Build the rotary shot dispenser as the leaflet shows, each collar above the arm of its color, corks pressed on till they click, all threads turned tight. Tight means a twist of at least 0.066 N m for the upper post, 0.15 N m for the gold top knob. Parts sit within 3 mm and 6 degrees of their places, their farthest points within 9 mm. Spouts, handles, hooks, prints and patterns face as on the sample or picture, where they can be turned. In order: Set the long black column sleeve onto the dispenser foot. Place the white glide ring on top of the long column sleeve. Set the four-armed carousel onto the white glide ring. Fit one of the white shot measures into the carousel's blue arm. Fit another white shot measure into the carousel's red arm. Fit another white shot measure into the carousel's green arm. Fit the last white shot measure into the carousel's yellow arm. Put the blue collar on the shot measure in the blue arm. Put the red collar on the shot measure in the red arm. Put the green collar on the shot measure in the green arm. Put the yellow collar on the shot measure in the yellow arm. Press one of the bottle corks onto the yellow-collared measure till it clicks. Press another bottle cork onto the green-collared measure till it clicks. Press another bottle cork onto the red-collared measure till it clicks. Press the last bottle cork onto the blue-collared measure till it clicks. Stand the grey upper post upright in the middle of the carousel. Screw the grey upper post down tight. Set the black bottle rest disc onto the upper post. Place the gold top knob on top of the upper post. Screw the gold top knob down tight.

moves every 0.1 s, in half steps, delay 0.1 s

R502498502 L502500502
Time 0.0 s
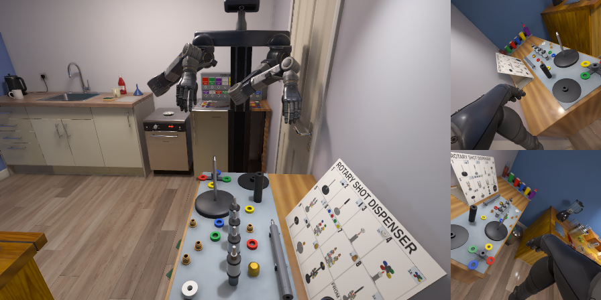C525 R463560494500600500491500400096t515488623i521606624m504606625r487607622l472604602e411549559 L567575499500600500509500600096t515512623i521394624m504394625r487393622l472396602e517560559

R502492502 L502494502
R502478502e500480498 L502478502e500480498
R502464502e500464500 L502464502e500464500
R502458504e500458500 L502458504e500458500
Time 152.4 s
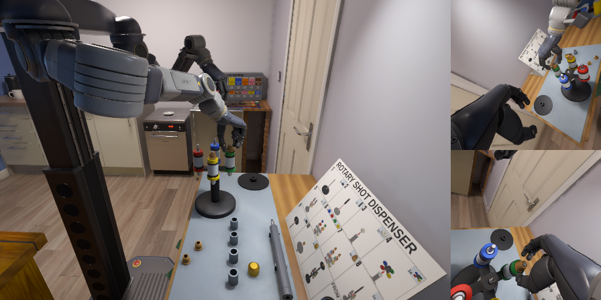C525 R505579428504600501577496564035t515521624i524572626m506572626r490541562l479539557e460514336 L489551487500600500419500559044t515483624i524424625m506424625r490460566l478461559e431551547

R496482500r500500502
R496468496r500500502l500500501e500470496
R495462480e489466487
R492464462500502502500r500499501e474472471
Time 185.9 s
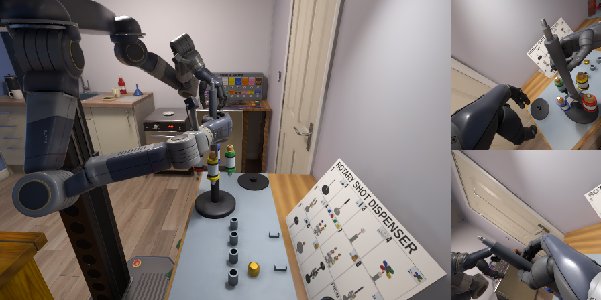C525 R491554427474498597597501526020t514529624i523564626m506565625r490543556l479539553e405574353 L487554463500600500404500527044t515483624i524424625m506424625r490460566l478461559e453547535

hold
hold
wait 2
R498502500
R498504500
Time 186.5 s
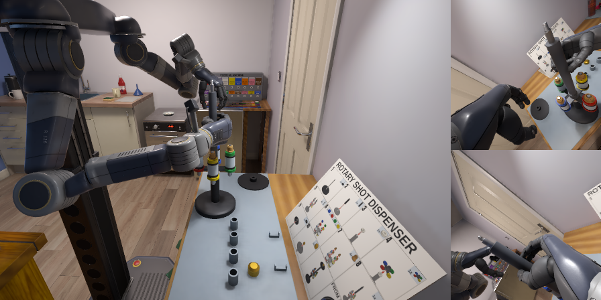C525 R491555427474499597597501526020t514529624i523564626m506565625r490543556l479539553e404575354 L487554463500600500404500527044t515483624i524424625m506424625r490460566l478461559e453547535

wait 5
R496500500
hold
hold
Rt501510498i499494499m500495499l500499501 L498484496t500497500i500501500m500501500e518468507
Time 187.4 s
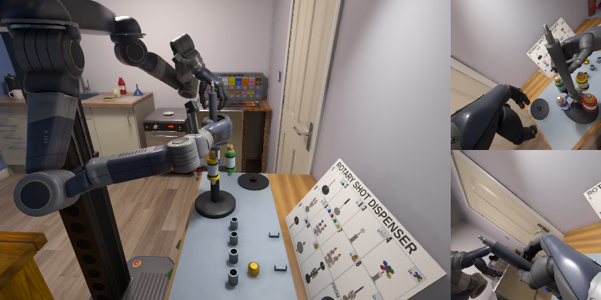C525 R491555427474499597597501526020t514530624i523564626m506565625r490543556l479539553e404575355 L487554464500600500404500527044t515483624i524424625m506424625r490460566l478461559e453547535

R496500496t499500500i500499500m500499500l500500501 L497466490500496500500t500491499i499504499m500504499r500499499l501500499e539440508
R499500486t500498500i500501500m500501500l500501500 L501450474500484500500t500497500i500502500m500501500r499500500l501500500e563414488
R502500472t500497500i500502500m500502500l500501500 L502440458500474500500t500491498i499505499m500504499r500500498l500500499e580392461
R509500445t500496499i500503499m500504499e505486474 L501440444500470500500t500504501i500499501m500499501r500500501l500500501e579382441
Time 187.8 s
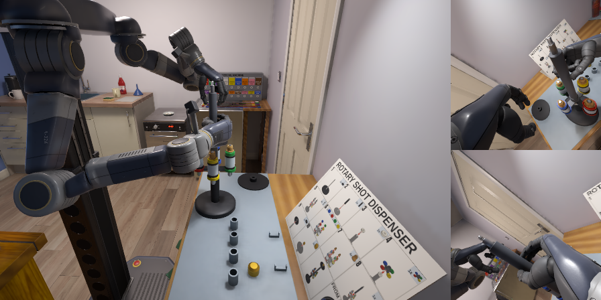C525 R491555426474499597597501526023t514528625i524566626m506566626r490543556l478539553e404575354 L488547461500600500403500522035t515477624i523427625m506427625r490460565l479461559e461535534

R512498425t500492500i500508500m500508500r500499502l501500501 L502448436500466500500e566384430
R507498413t501490500i500510500m500509500r501497504l501499504 L502454436500464500500t500506501e552394421
R503500410m500506500r500498506 L502458438500464500500e538406420
R499498416t501496500i500504500r500499504l500500503 L501462440500466500500e521402417
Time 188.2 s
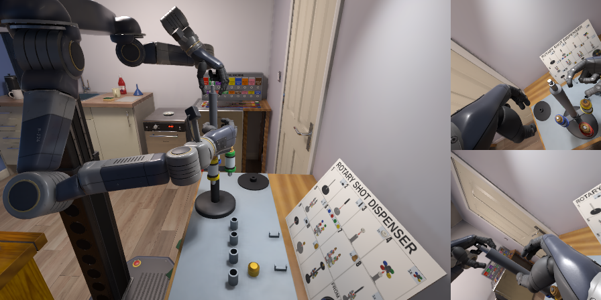C525 R493556411474499597597501526037t514521624i524573626m506573625r490542557l478539554e405572348 L489536448500600500400500497039t515480625i523426626m506426625r490460566l479461560e476510520

R498498426r500500502l500500503 L501464442500466500500e510404425
R499500444r500500502 L501468446498466500500e498414424
R498498464r500500502 L503472450498468500500e492428432
R499498484r500500502l501500501 L502486462498476500500e491452448
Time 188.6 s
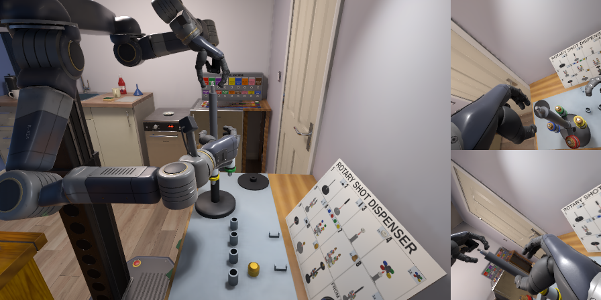C525 R494556394474499597597501526044t515517624i524577626m506576625r490540562l478539558e405569343 L490528435500600500404500471040t515481624i523426626m506426626r490460566l479461560e479490502

Rr500500502 L501498476500486500500e494476466
Rr500500502 L500512492500494500500e495484486
Rr500500502 L498520502e494484500
Rr500500502 L496514506e496490504
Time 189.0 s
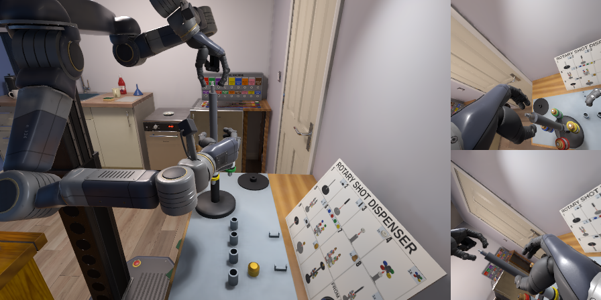C525 R494556392474498597597501526044t515517624i524577626m506576625r490540564l479539559e405568342 L490527428500600500409500459040t515481624i523426626m506426626r490460566l479461560e477482494

R496500502 L496504504
hold
hold
R498498502
